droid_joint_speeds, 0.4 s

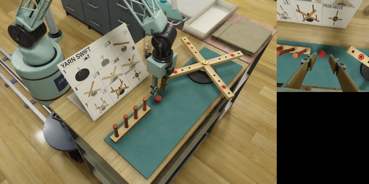R joints -2 36 107 1 37 -158, 769 32 114, 1 1 -100, 35 94 1, 57. Torso joints 254. Base. Camera 950 -652 995, -25 56 -79, 92 40 0

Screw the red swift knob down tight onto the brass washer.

[0.01, 0.03, 0.03, 0.00, -0.07, 0.00, 0.68, 0.000, 0.000, 0.000, 0.000]
